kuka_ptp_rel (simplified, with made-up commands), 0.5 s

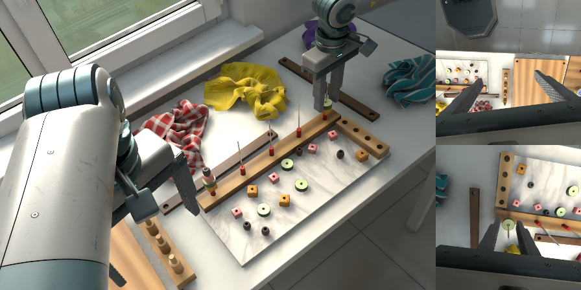R joints 102 40 -97 106 -81 88 -104, 586 -196 96, 0 0 -100, 18 98 0, 39. L joints -22 136 35 105 132 -83 35, 507 348 301, 0 0 -100, 0 100 0, 128. Torso joints 574. Camera 219 409 780, 54 -38 -76, -70 -69 -15

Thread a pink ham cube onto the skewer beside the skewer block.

R: PTP_REL {A1 5.88, A2 0.16, A3 2.88, A4 6.19, A5 4.01, A6 3.90, A7 10.58}
